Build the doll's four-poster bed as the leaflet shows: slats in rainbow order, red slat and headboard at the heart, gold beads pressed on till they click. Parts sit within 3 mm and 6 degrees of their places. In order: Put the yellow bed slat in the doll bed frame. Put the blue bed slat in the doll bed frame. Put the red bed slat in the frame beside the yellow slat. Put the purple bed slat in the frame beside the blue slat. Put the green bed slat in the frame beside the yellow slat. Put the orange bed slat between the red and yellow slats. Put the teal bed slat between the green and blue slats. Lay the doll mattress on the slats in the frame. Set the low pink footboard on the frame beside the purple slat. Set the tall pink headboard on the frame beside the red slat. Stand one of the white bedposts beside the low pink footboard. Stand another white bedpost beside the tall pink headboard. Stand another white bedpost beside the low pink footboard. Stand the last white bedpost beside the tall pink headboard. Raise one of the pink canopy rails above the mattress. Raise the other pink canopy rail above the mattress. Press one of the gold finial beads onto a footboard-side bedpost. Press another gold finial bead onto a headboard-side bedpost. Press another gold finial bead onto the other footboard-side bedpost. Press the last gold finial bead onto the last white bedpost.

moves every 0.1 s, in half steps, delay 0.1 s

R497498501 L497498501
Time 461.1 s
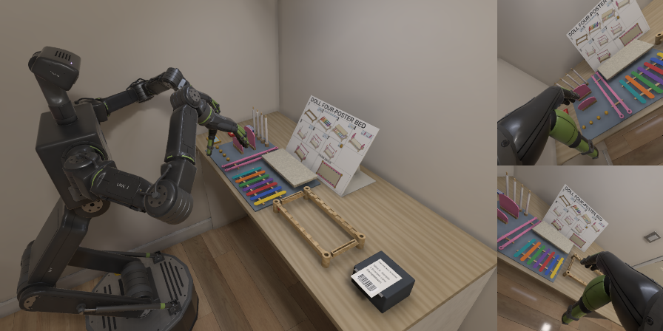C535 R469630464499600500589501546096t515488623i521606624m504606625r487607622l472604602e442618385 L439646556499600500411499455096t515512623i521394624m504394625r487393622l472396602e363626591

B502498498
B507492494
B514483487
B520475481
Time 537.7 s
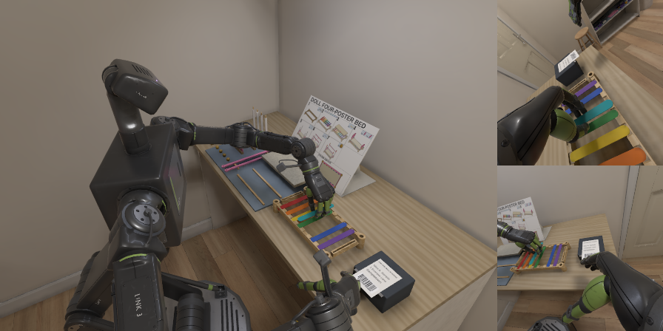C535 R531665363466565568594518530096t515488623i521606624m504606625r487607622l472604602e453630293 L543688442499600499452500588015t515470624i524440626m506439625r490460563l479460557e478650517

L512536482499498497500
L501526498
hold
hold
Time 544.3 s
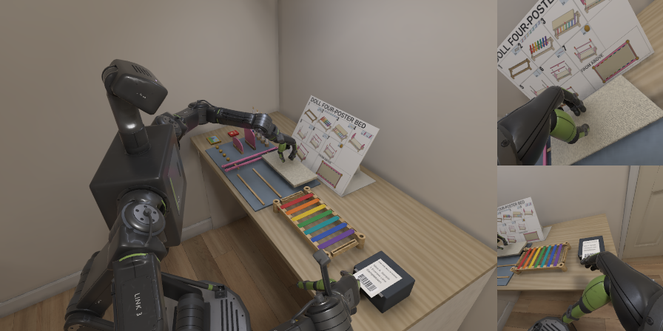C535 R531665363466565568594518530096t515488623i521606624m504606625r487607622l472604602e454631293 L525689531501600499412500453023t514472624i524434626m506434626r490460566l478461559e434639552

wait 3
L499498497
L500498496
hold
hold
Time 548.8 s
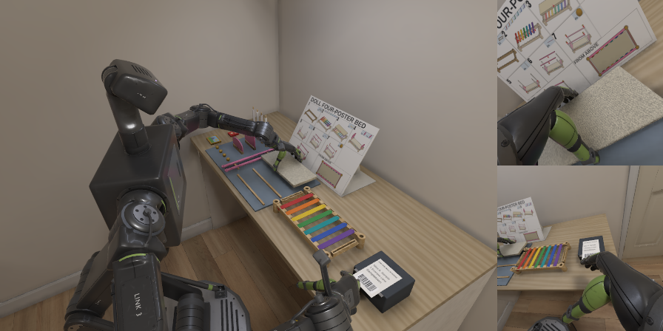C535 R531665363466565568594518530096t515488623i521606624m504606625r487607622l472604602e454631293 L526698532500600500412500453096t516518620i521387621m504388623r487388618l472398603e434643551

L505444478
L509448453
L515468426
L517490409t497491502r501502501
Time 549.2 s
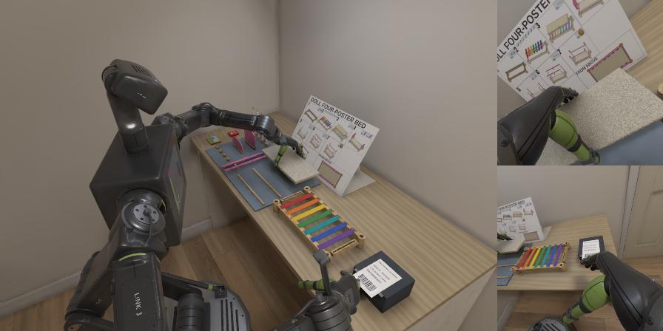C535 R531664363466565568594518530096t515488623i521606624m504606625r487607622l472604602e454631293 L527688525500600500412500453096t516518620i521388621m504388623r487387618l472398603e437642551

L520498399e564530466
L518498398e566526461
L517498400
L517498400
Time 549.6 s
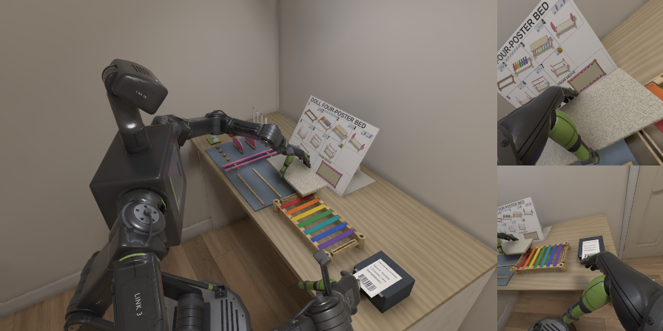C535 R531665363466565568594518530096t515488623i521606624m504606625r487607622l472604602e454630293 L532688503499600500412499453096t515518620i521388621m504388623r488387619l472398603e451648543

L518498403498502499500
L518500403
L516500402
L517498400e561510428
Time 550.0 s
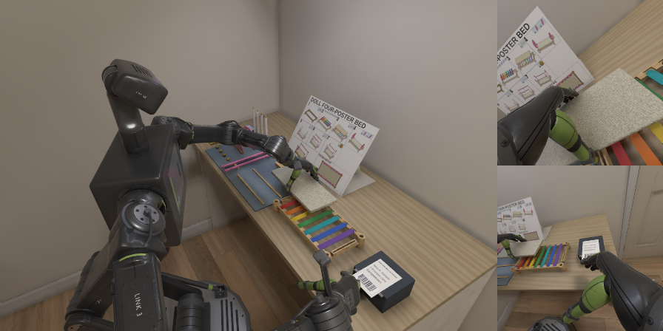C535 R531665363466565568594518530096t515488623i521606624m504606625r487607622l472604602e453630293 L536688481500600499412499453096t515518620i521388621m504388623r488387619l472398603e465654530

L519498401e558506425
L518498403r500503501e551506421
L515498408e543504423
L514500419e535502430
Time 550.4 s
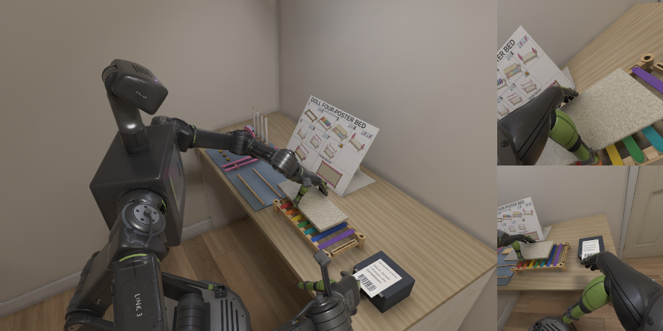C535 R531665363466565568594518530096t515488623i521606624m504606625r487607622l472604602e453630293 L540689459499600499412499453096t515518620i521388621m504388623r488387619l472398603e478656513

L509508441e522506446
L505514464e511506467
L501510485
hold
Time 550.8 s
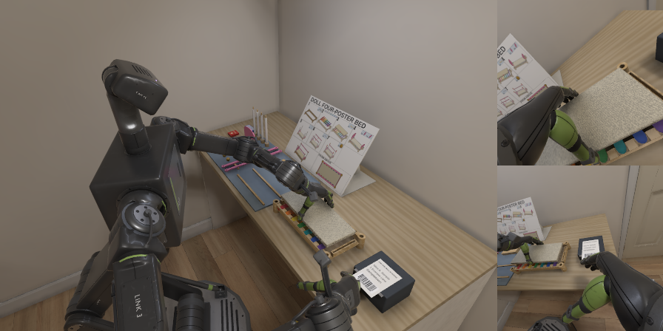C535 R531665363466565568594518530096t515488623i521606624m504606625r487607622l472604602e453630293 L542691447499600500412499453096t515518620i521388621m504388623r488387619l472398603e483657501

hold
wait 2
L497498501501500498500
hold
hold
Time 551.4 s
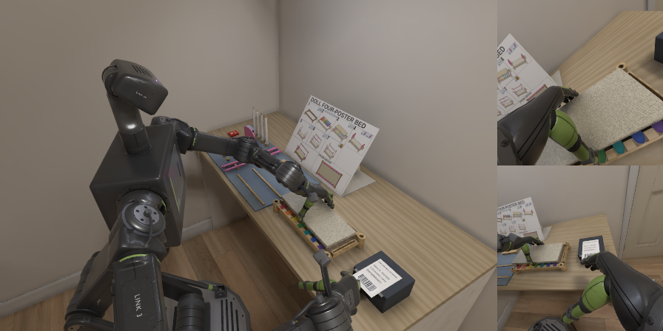C535 R531665363466565568594518530096t515488623i521606624m504606625r487607622l472604602e453630293 L542691447500600500412500453096t515518620i521388621m504388623r488387619l472398603e483657501

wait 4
L498498504
Lt499492502i499513504m501507501r500504501
L498498504
hold
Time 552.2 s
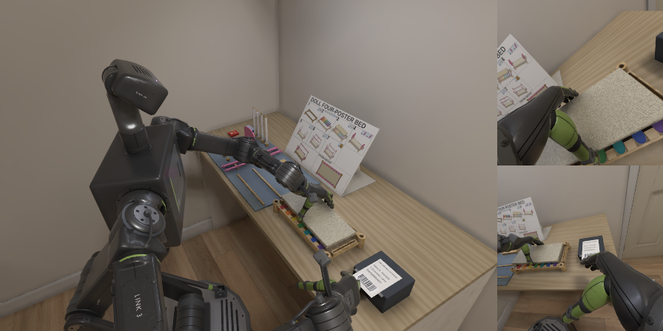C535 R531665363466565568594518530096t515488623i521606624m504606625r487607622l472604602e453630293 L542691447500600500412500453096t515518620i521388621m504388623r488388619l472398603e483657501

Li499512504r500502501
hold
hold
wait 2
L498506504496498498500
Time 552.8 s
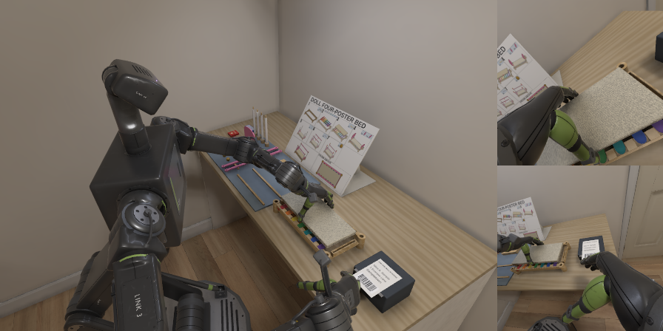C535 R531665363466565568594518530096t515488623i521606624m504606625r487607622l472604602e453630293 L542691447500600500412500453096t516519620i521388621m504388623r488388619l472398603e483657501

L500514504495498497500
L500516504
L499514502499500497500
hold
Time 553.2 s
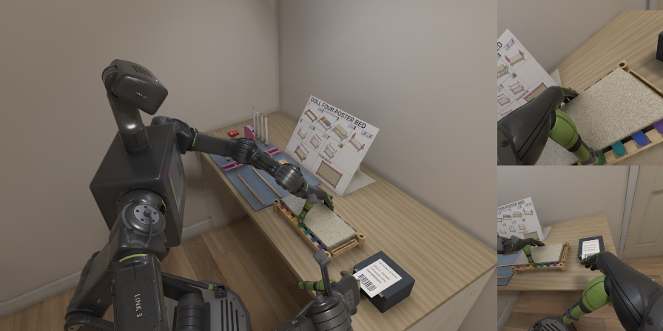C535 R531665363466565568594518530096t515488623i521606624m504606625r487607622l472604602e453630293 L543694448501600497412500452096t516519620i521388621m504388623r488388619l472398603e481659502

Lt497494501i500509503m501505501l501501501
Lt499498500i500503501m500502500r500501500l500500501
Lt500501499i500499499m500499499r500499499l500499499
Lt500503498i500497498m500497498r500496498l500496497
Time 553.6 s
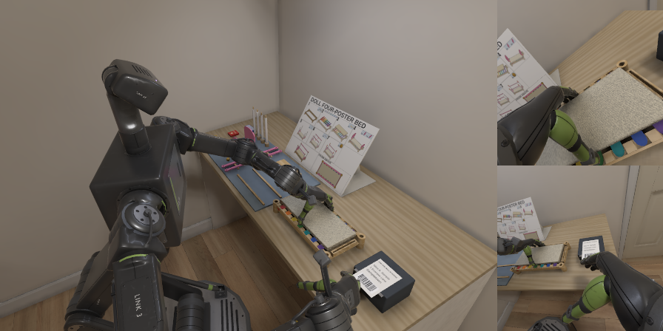C535 R531665363466565568594518530096t515488623i521606624m504606625r487607622l472604602e453630293 L543695448502600498412501452096t515519619i521388621m504388623r488388619l472398603e481660502

Lt502505498i500495497m500495497r500495497
Lt501508495i500491493m500492494r500492495l500488492
Lt499505496i500494495
Lt498502498i500497497m500497497r500497497l500491493
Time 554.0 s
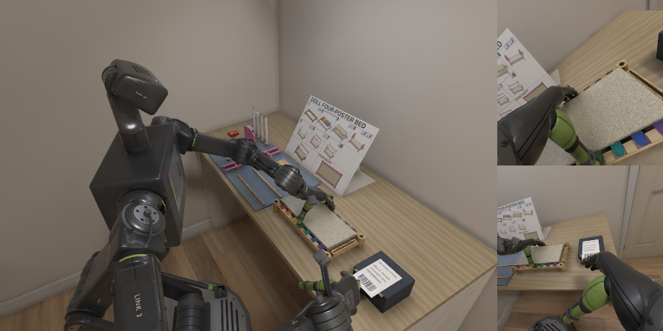C535 R531665363466565568594518530096t515488623i521606624m504606625r487607622l472604602e453630293 L543695448502600498412501452096t517526615i521381616m504381618r487381614l472389598e481660502

L499496502
L499484502i500501501
L499470502
L497462501
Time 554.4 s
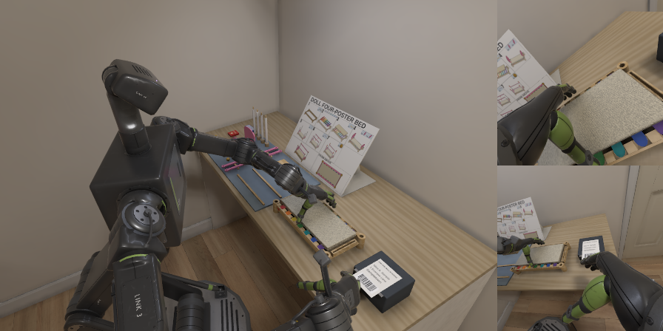C535 R531665363466565568594518530096t515488623i521606624m504606625r487607622l472604602e453630293 L543693448502600497412501452096t515527614i521380615m504380616r487379613l472385594e481659502

L497460501
L499464502
L499470502
L496482503
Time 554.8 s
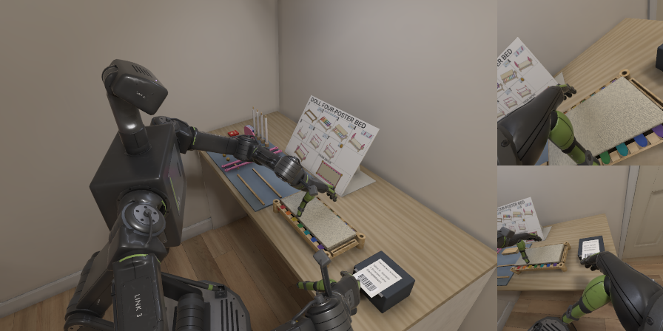C535 R531665363466565568594518530096t515488623i521606624m504606625r487607622l472604602e453630293 L543685448502600498412501452096t515527614i521380615m504380616r487379613l472385594e483656502

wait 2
L499498502
hold
Lt500498501i500502502m500501501r500501501
Lt502494504i501506505m501504503r500520505l500506505
Lt502490506i502509506m501509506r500562494l502536513
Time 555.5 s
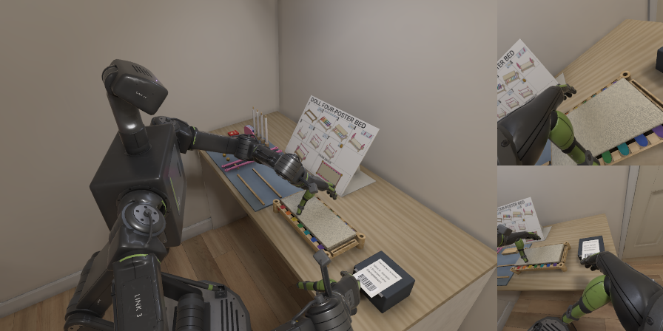C535 R531665363466565568594518530096t515488623i521606624m504606625r487607622l472604602e453630293 L543684448502600498412501452096t515527614i521380615m504380616r487379613l472385594e484655502

Lt497487507i503509506m502512508r502575467l506569496
Lt500491505i502509505m501510506r503555450l507567464
Lr502522463l504540456
Lt501498501r501504485l502509469
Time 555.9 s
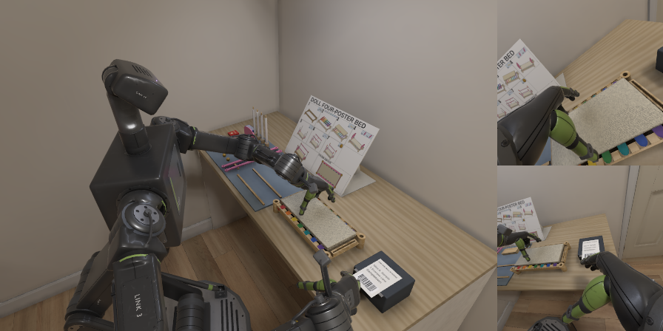C535 R531665363466565568594518530096t515488623i521606624m504606625r487607622l472604602e453630293 L543684448502600498412501452096t514514622i524390623m506391624r489456585l477452592e484655502

Lr500500498l500500489
L496496503t499489502i500506501m500507501r500500496l501499495
L489488517t500484501i500512500m500513500
L480482537t500485501e491490534
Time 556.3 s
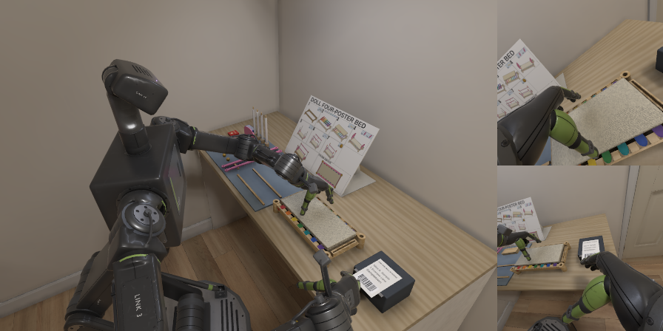C535 R531665363466565568594518530096t515488623i521606624m504606625r487607622l472604602e453630293 L543684448502600498412501453096t515510623i524397625m506395625r490460569l479461561e483655502

L467488562t500490500i500506499m500511500
L455494580t500488500i500509499m500512500
L449500591t500486500i500512500m500512500
L449500591t500488500i500511500m500512500
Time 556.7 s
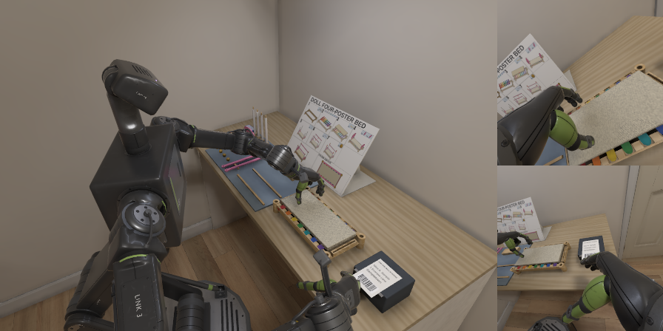C535 R531665363466565568594518530096t515488623i521606624m504606625r487607622l472604602e453631293 L536682460502600498412501453068t515493625i524410625m506411625r490460567l479461559e478655514

L449500591502500501500t500490500i500512500m500512500e437490580
L449500591t500491500i500512500m500512500e431482579
L450500593t500491500i500512500m500512500e421478576
L448500593t500497500i500505500m500504500e411474573
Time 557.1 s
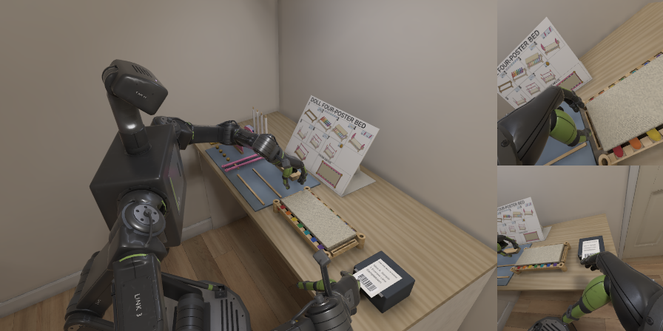C535 R531665363466565568594518530096t515488623i521606624m504606625r487607622l472604602e453631293 L525682480503600498412502453038t515479625i524426625m506426625r490460567l479461559e463654532

L448500593501500498500t500496499i500503499m500503499r500499498e404464569
L448500593t500496500i500504500m500504500r500500499
L448500593t500497499i500502500m500503500r500500499
L449498591502500501500t501493498i499504499m500504499r500500498l500500498
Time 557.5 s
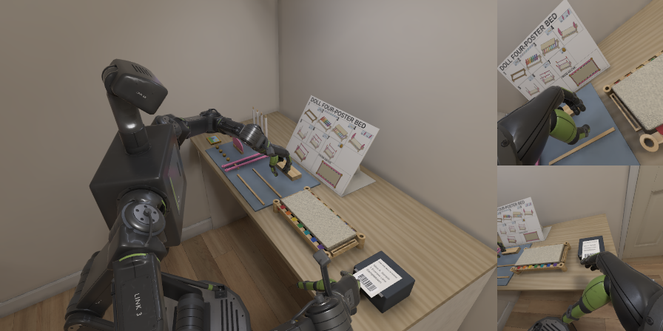C535 R531665363466565568594518530096t515488623i521606624m504606625r487607622l472604602e453631293 L514682500503600499412503453025t515473624i524433625m506433625r490460566l479461559e442646548

L449500591t500499500i500501500m500501500r500499500l500500501
L449500591t500494499i500503499m500503499r500500499l500500499
L448498593t500502501i500499501m500500501r500500501l500500501
L448500593t500495499i500502500m500503499r500500499l500500499
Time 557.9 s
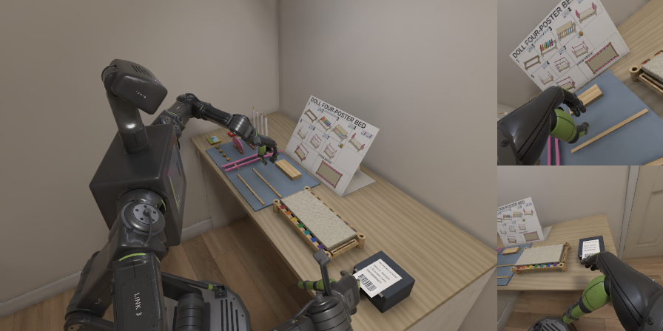C535 R531665363466565568594518530096t515488623i521606624m504606625r487607622l472604602e454631293 L503682520503600500412503453018t515469624i523436625m506436625r490460565l479461559e419629556

L447500590501500498500t500503501i500499501m500499501r500500501l500500501
L449500591e432416479
L449500591e443432476
L449500591502500501500
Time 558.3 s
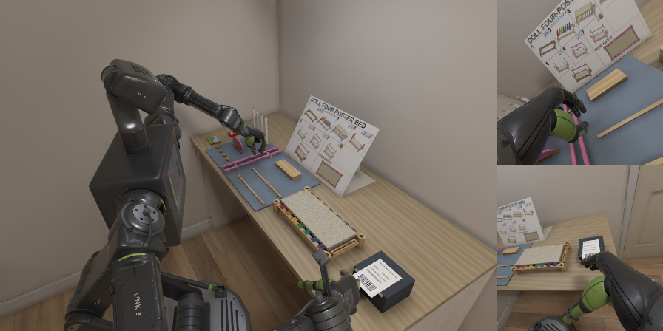C535 R530664363466565568594518530096t515488623i521606624m504606625r487607622l472604602e454631293 L492683540504600500412504453017t515469624i523436625m506437625r490460566l478461559e402607554

L448500593
L449500591t500501500
L447500590
L449500586
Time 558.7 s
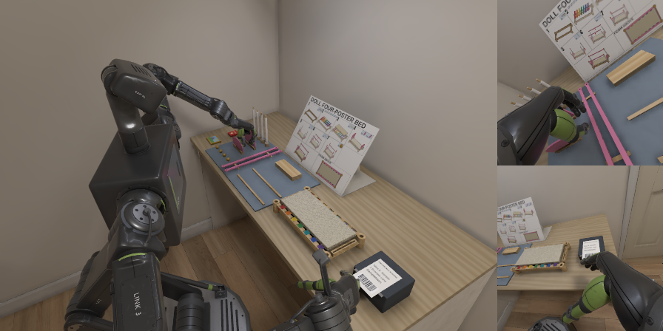C535 R530664363466565568594518530096t515488623i521606624m504606625r487607622l472604602e454631293 L481683561504600501412504453019t515470624i523436626m506436626r490460566l478461559e394595548

L459500573501500498500
L467500557
L472500548
L477504542
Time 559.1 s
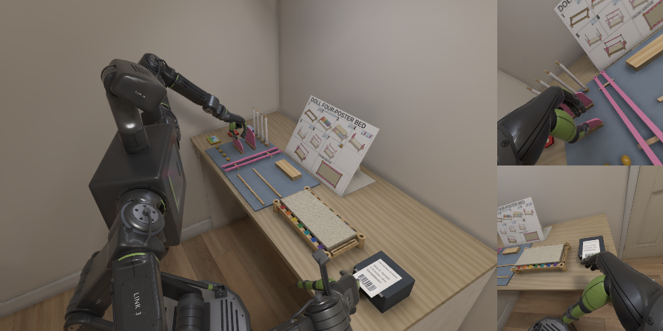C535 R530664363466565568594518530096t515488623i521606624m504606625r487607622l472604602e454631293 L472683577505600501412505453020t515471624i523436626m506436626r490460566l478461559e397585545

L482514534
L487514520
hold
hold
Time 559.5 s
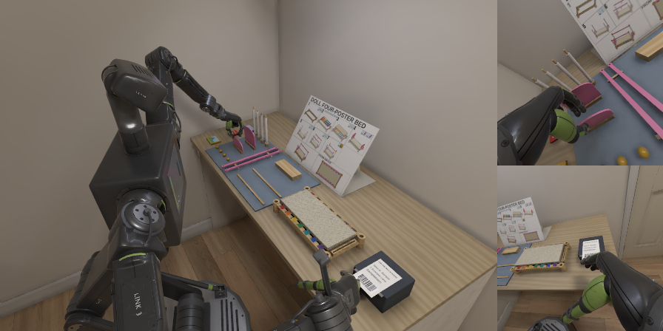C535 R531665363466565568594518530096t515488623i521606624m504606625r487607622l472604602e454630293 L468685585505600502412505453020t515471624i523436626m506436626r490460566l478461559e407581545

hold
hold
hold
hold
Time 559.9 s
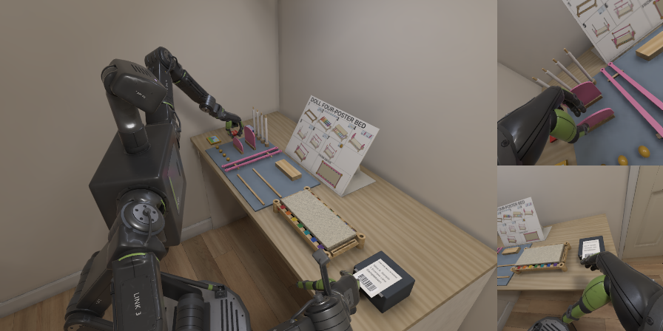C535 R530664363466565568594518530096t515488623i521606624m504606625r487607622l472604602e454630293 L468685585505600502412505453020t515471624i523436626m506436626r490460566l478461559e407581545

L503500499
hold
L501498498
hold
hold
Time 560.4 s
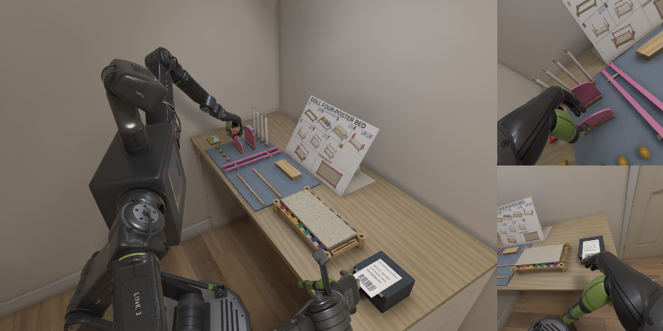C535 R530664363466565568594518530096t515488623i521606624m504606625r487607622l472604602e454630293 L468686585505600502412505453020t515471624i523436626m506436626r490460566l478461559e407581545

hold
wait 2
L502508501502498501500
L503520499
L504526497501500498500
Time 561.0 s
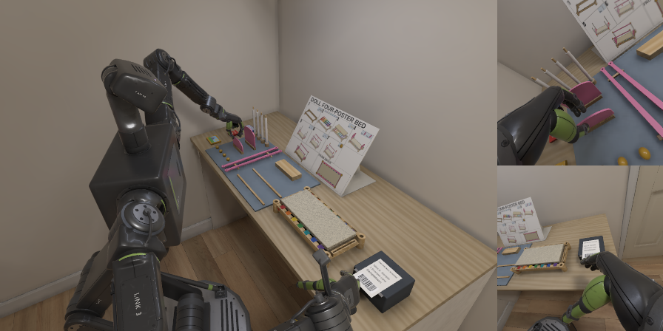C535 R531664363466565568594518530096t515488623i521606624m504606625r487607622l472604602e454630293 L468687585504600502412505452020t515471624i523436626m506436626r490460566l478461559e405583545

L504524500
L505524498
L505522498502500501500
hold
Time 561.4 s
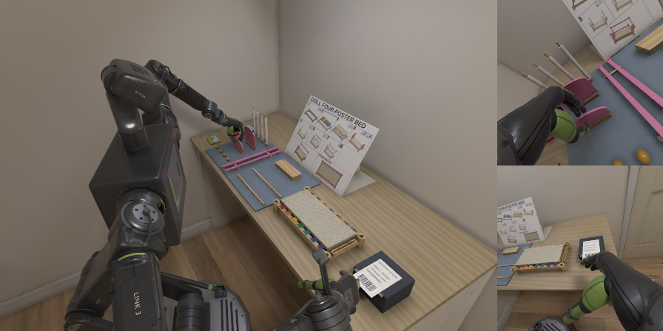C535 R530664363466565568594518530096t515488623i521606624m504606625r487607622l472604602e454631293 L469693584505600502412506452020t515471624i523436626m506436626r490460566l478461559e397593549

L501502498
hold
hold
L500498500
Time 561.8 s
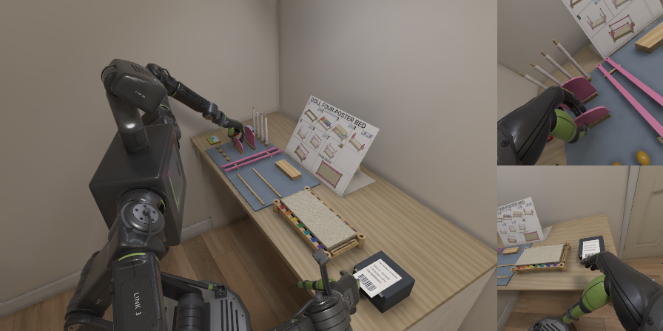C535 R530664363466565568594518530096t515488623i521606624m504606625r487607622l472604602e454631293 L469694584505600503412506452020t515471624i523436626m506436626r490460566l478461559e395597549

Lt500495500i500506500m500505500
hold
Li500506500m500506500
Lt500496500i500506500m500506500
Lt500496500i500506500m500506500
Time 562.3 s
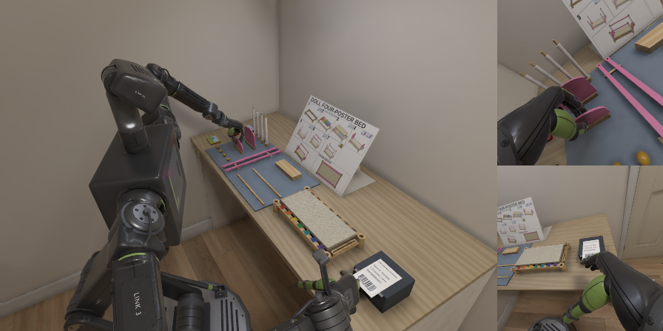C535 R530664363466565568594518530096t515488623i521606624m504606625r487607622l472604602e454630293 L469694584505600503412506452009t515466624i523442626m506442626r490460566l478461559e395597549

Lt500496500i500506499m500506499
Lt500496500i500505499m500505499
Lt500498499i500502499m500501499
Lt501491497i499504499m500503498r500500498l501500499
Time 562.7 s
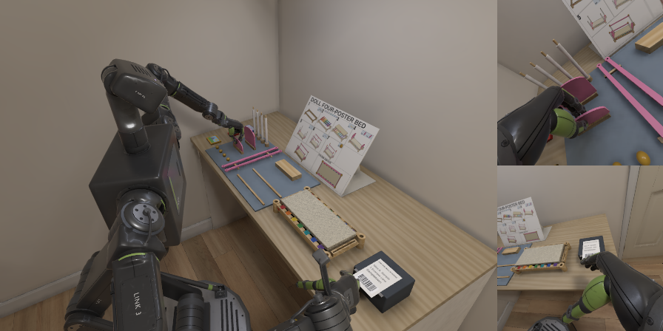C535 R530664363466565568594518530096t515488623i521606624m504606625r487607622l472604602e454630293 L469694584505600503412506452001t515464625i524447626m506447626r490460566l478461559e395597549

Lt501484494i498507497m500506496r500500497l501500497
Lt502483494i498508497m500508496
Li498509497r500500497l501500497
Lr500500497l501500498
Ll501500498
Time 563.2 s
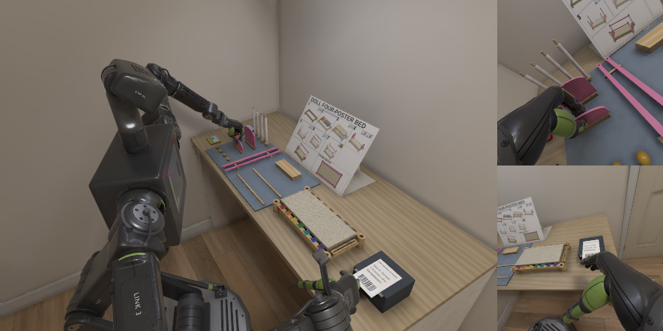C535 R530664363466565568594518530096t515488623i521606624m504606625r487607622l472604602e454630293 L469694584505600503412506452000t516462624i524448625m507447625r490460563l479461557e395597549

Lr500500497l500500498
L500486500
L497462501r500499497l500500498
L506452485500504500500
